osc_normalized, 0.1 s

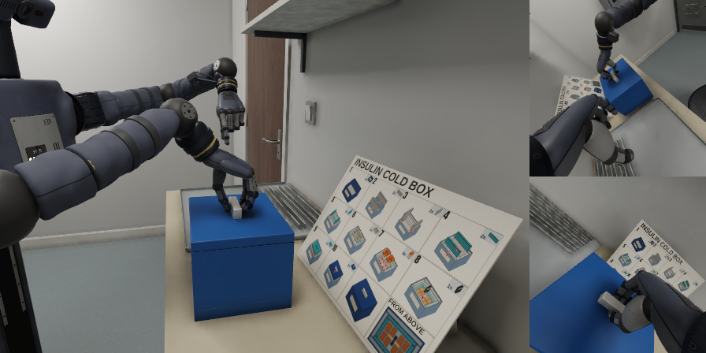R 577 -22 181, 3 2 -100, 89 44 4, 13, tips 15 30 124, 20 59 125, 4 58 125, -12 57 122, -28 56 110. L 485 260 280, 0 0 -100, -35 94 0, 48, tips 15 -3 124, 15 -90 126, 6 -43 74, -10 -40 66, -21 -39 59. Base. Camera 724 -670 435, -12 95 -27, 99 13 2

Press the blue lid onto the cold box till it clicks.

[0.013, 0.008, 0.117, 0.004, -0.011, 0.005, 1.00, 0.000, -0.034, 0.009, 0.001, 0.020, 0.005, 0.000, 0.007, 0.009, 0.000, 0.000, 0.000, 0.000, 0.000, 0.000, 0.000, 0.000, 0.000, 0.000, 0.000, 0.000, -0.01, 0.000, 0.000, 0.000, 0.000, 0.000, 0.000, 0.000, 0.000, 0.000, 0.000, 0.000, 0.000, 0.000, 0.000, 0.000, 0.000, 0.000, 0.000]
